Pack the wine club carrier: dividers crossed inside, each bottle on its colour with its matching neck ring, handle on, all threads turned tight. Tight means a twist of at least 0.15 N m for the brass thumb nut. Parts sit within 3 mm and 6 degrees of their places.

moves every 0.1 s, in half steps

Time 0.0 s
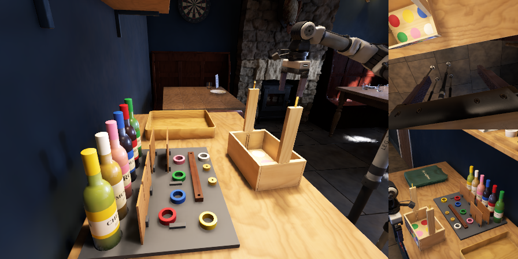C524 R604549450500600500482500598110e692513458

hold
R500494500
R500480500e500482500
R500464500e500464500
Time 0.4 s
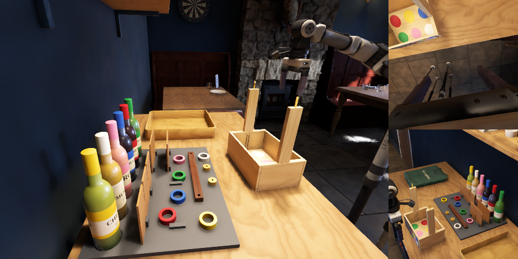C524 R604546450500600500482500598110e691512458

R500454500e500454500
R500454500e500456500
R500458500e500458500
R500472500e503466501
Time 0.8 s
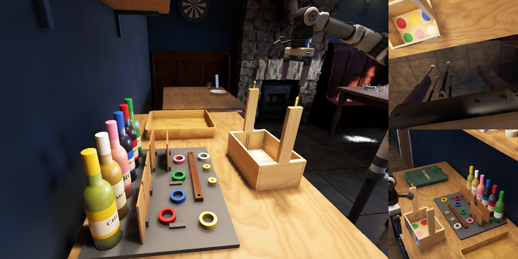C524 R604537450500600500482500598110e691503458

hold
hold
hold
hold
hold
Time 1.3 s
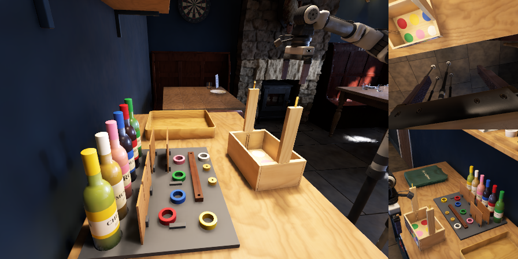C524 R604536450499600500482500598110e692501458

hold
Re493522509
Re489530512
hold
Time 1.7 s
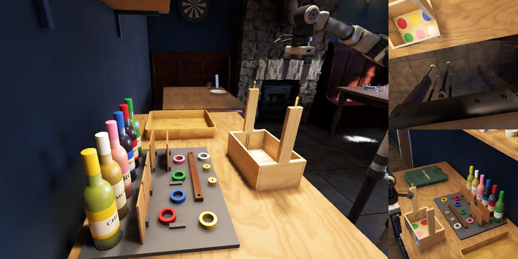C524 R604536450500600500482500598110e691504459

hold
hold
B503498500
B511493500
B523486500
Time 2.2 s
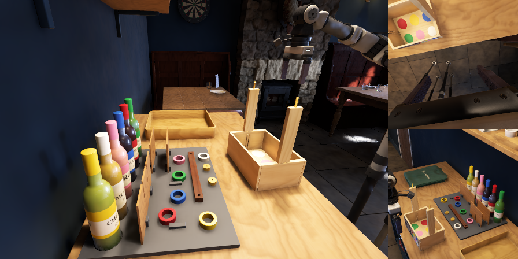C524 R603536451499600500482500598110e689504460

B535478499
B544472499
B550468499
B553467499
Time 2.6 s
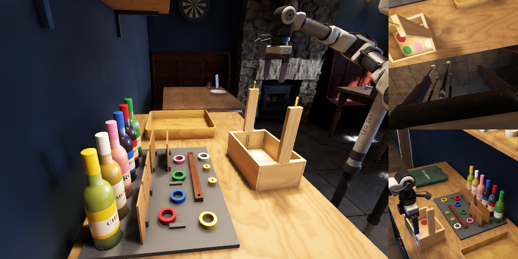C524 R584536459499600500482500598110e670504468

B553467499
B550469500
B543473500
B534478499
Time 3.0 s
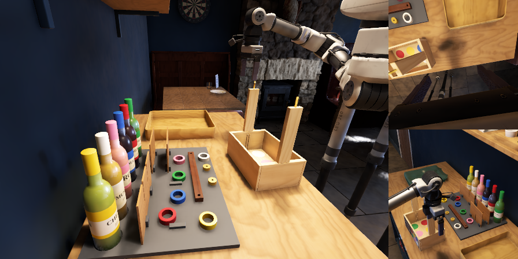C524 R560536469500600500482500598110e647504477

B523485499
B511493500
hold
hold
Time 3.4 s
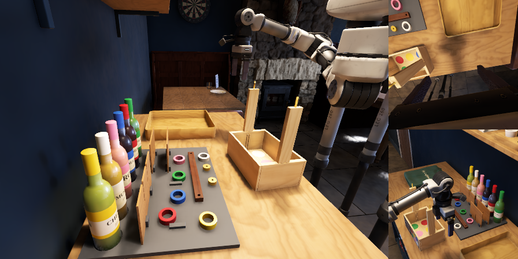C524 R554536472500600500482500598110e640504480

hold
hold
hold
hold
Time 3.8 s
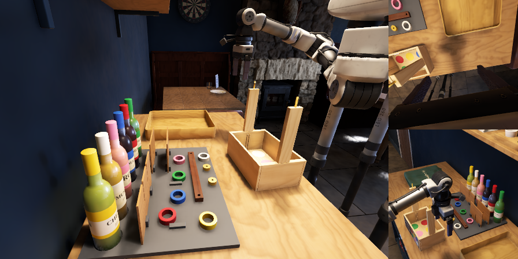C524 R554536471500600500482500598110e641504480

R494498483500496500460
R483498464500490500460
R472496438500482500460
R465492419500478500500e451484500
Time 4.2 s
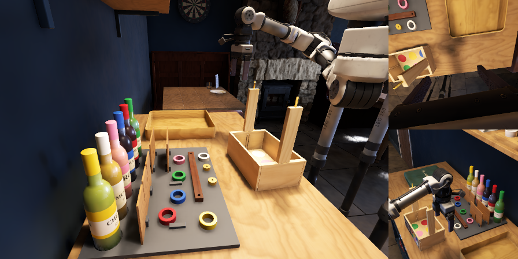C524 R551536464500600500476500597108e636504481

R458492405500474500460e439478496
R456492399500472500460e430476493
R455494397500472500460e423480491
R454492395500472500460e419480488
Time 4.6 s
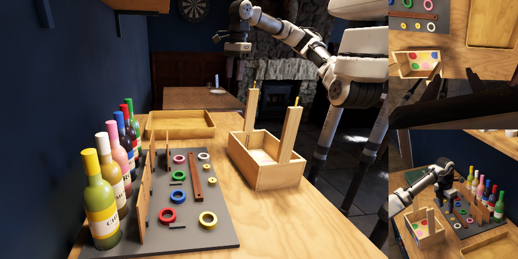C524 R542534444500600500457500590052e622499479

R456494395498472501500e416482483
R456496395498472501500e406496480
R457496396500472500500e398504477
R456496395500472500500e394510472
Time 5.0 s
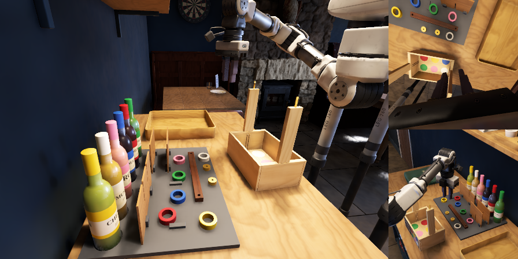C524 R533533422500600500440500580027e602497475

R456496395500472500500e399500461
R456498395498472501500e407494452
R457498396498472501500e412488444
R457498396500470500500e415490439
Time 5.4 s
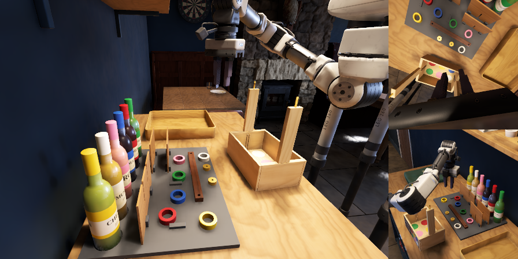C524 R524532399500600500425500566027e582496465

R455500397501470502500e416492432
R454502395501472502500e419496427
R453506396498472501500e424500423
R449510399498472501500e427504420
